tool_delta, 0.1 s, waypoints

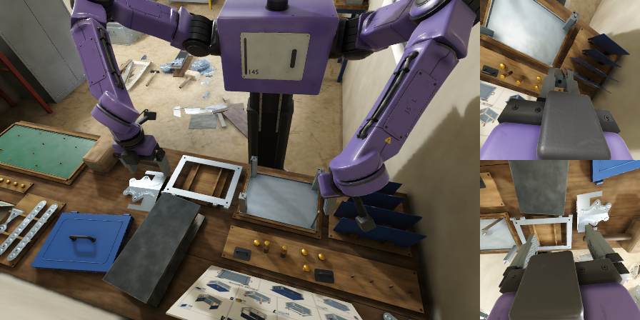R -288 523 391, 0 100 0, -99 0 14, 94. L 216 522 299, 12 94 33, 99 -14 3, 22. Base. Camera 765, -3 78 62, 100 4 0

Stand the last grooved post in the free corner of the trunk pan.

R500500500500499500500 L501495507502504537478 B501500500
